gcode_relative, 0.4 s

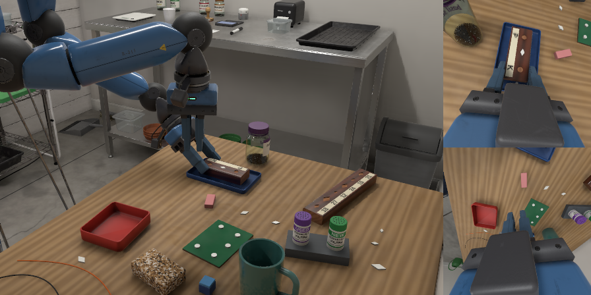R 494 -73 175, -1 2 -100, 100 4 -1, 14. L 510 113 30, 67 -33 -67, -45 -89 0, 49. Base. Camera 593 -867 561, -5 89 -44, 100 5 1

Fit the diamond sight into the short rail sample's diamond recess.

T2 G91 G1 X-0.7 Y-0.6 Z-4.4 A0.0 B0.0 C0.0 S39.3
